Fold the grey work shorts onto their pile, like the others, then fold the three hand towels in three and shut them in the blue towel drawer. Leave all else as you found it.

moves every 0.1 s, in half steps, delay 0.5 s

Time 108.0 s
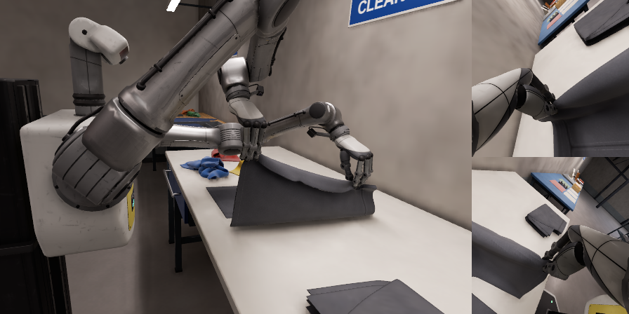C514 R512546432500600500540500408000t516538635i526553635m502552636r489551631e508464378 L594573462513599497444510583000t517460635i524444636m507445637r489448632e495550510

Rt504532486 Lt502481493 B499543500
Rt504532486 L499498494t502481493 B499531501
Rt504532486 Lt502481493 B500516501
Rt504532486 Lt502481493
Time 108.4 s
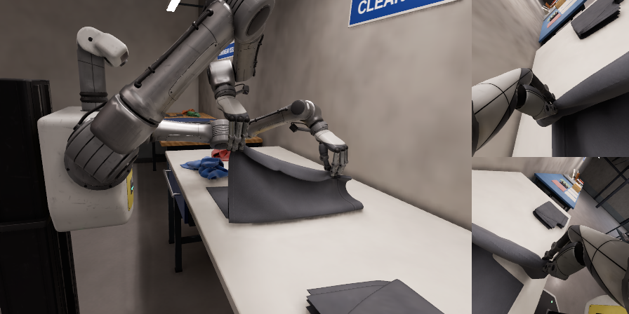C514 R502546456500600500540500408000t516538635i526553635m502552636r489551631e499464402 L585573487513599496444510582000t517460636i524444636m507445637r489448632e486550534

Rt504532486 Lt502481494
Rt504532486 Lt502481494
Rt504532486 Lt502481494
Rt504532486 Lt502481493
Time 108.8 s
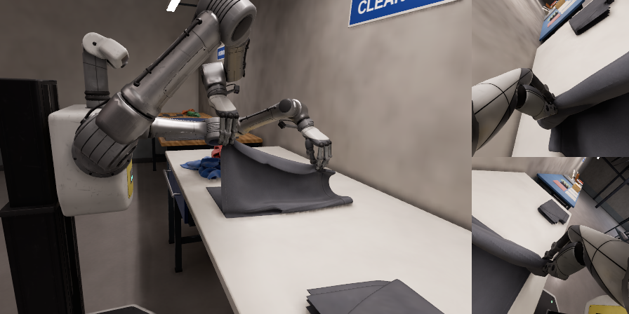C514 R496546475500600500540500408000t516538635i526553635m502552636r489551631e493464419 L578573505513599496444511582000t517460635i524444636m507445637r489448632e480550551

Rt504532486 Lt502481493
Rt504532486 Lt502481493
Rt504532486 Lt502481493
Rt504532486 Lt502481494
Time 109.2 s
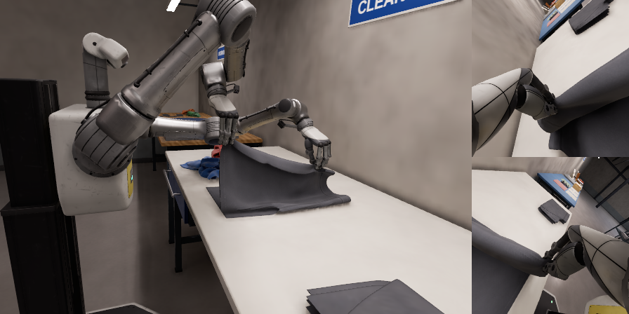C514 R496546474500600500540500408000t516538635i526553635m502552636r489551631e493464421 L579573505513599497444510582000t517460636i524444636m507445637r489448632e480550552

Rt504532486 Lt502481494
Rt504532486 Lt502481494
Rt504532486 Lt502481493
Rt504532486 Lt502481493
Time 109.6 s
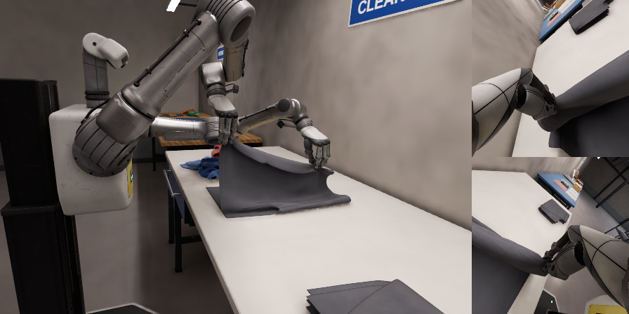C514 R496546475500600500540500408000t516538635i526553635m502552636r489551631e493464421 L578573506513599496444510582000t517460635i524444636m507445637r489448632e479550552

Rt504532486 Lt502481493e499474510
Rt504532486 Lt502481493e496450522
Rt504532486 Lt502479493i499510496m499508496e494436524
Rt504532486e504500502 Lt503476491i498512495m499509495e495434516
Rt504532486 Lt503473490i497513494m499510495r500501500e495432510
Rt504532486 Lt504471488i497514493m498511494e496436502
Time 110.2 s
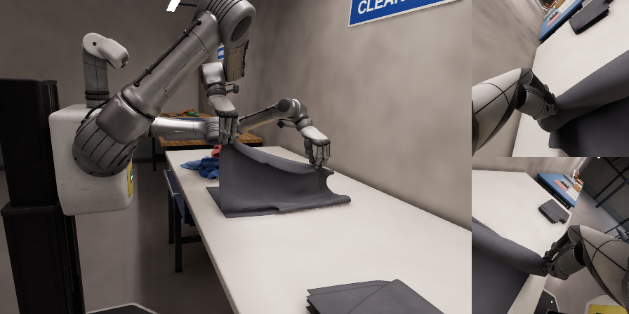C514 R496546475500600500540500408000t516538635i526553635m502552636r489551631e493464421 L578573506513599496444510582000t517460635i524444636m507445637r489448632e480550552

Rt504532486 Lt504468486i497516493e501438492
Rt504532486 Lt504466484i496518492m498513493e499438486
R496500502t504532486 L496496500t504466485e501456486
R495504506t504532486 L496500502t504466484e501484492
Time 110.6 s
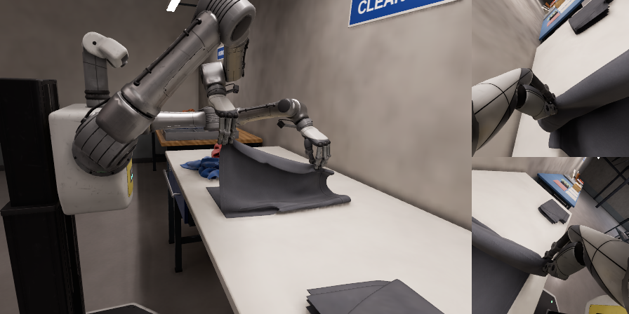C514 R496546475500600500540500408000t516538635i526553635m502552636r489551631e493464421 L578573506513599497444510582000t517460635i525445636m508445637r489448632e478538557

R493510515498500500500t504532486 L496506504500502498500t504470487i496516493m502508496
R490518527t504532486 L497510506500504498500t502478492i497511495m503505497
R485528537496500498500t504532486 L495514508500506496500t502483494i496508497m502504498
R482532541496500498500t504532486 L495518508500506496500t502483494
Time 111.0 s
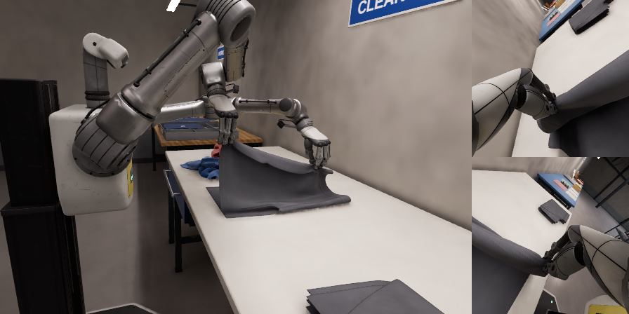C514 R496546475500600500540500408000t516538635i526553635m502552636r489551631e492464421 L578573506513599497444510582000t517458635i526445636m504448636r489449632e477524557

R480536542496500498500t504532486 L493520507500506496500t502483494m500506497
R482538541498500498500t504532486 L495520508500508496500t502483494
R485542537498500498500t504532486 L495520508500508496500t502483494
R485542535496500498500t504532486 L495520506500506496500t502483494
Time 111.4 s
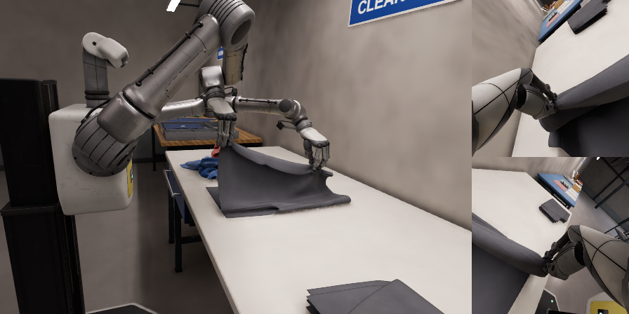C514 R494549479500600499540499408000t516538635i526553635m502552636r489551631e493465426 L578574507514599496446511583000t517458635i528445636m506447636r489449632e476522558

R485542533496500498500t504532486 L495518506500506496500t502483494
R485542531496500498500t504532486e493530552 L495520506500506496500t502483494
R488544527t504532486e494530548 L495520506500506496500t502483494
R490546523498500498500t504532486 L496520504500506496500t502483494
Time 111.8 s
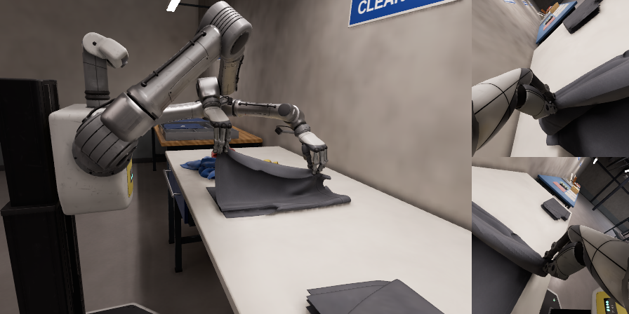C514 R491557488502600496540495408000t516538635i526553635m502552636r489551631e492470438 L578579509517598496451512586000t517458635i526444636m506447636r489449632e476526560

R492546521498502498500t504532486 L498520504498506496500t502483494
R490548521t504532486 L498522502498508496500t502483494
R490550519498502500500t504532486 L498522502500508496500t502483494e505518492
R490552517t504532486 L498522502500506496500t502483494
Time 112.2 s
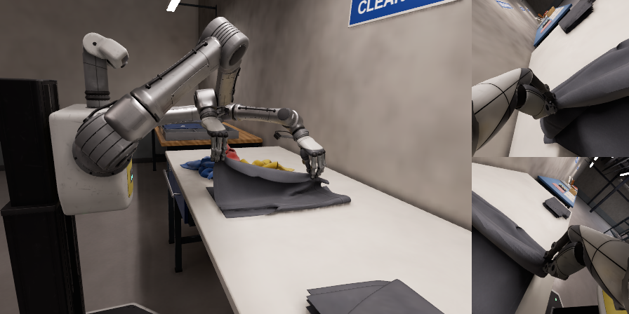C514 R488566495503600492540491409000t516538634i526553635m502552636r489551631e491476450 L577584510519598495455513588000t517458635i526444636m507447636r489449632e475530562

R493554515498502498500t504532486 L498518502500506496500t502483494
R493556513t504532486 L496520502500506496500t502483494
R493552511498502498500t504532486 L498520502500506498500t502483494
R495548510t504532486e508548525 L498520500500504498500t502483494
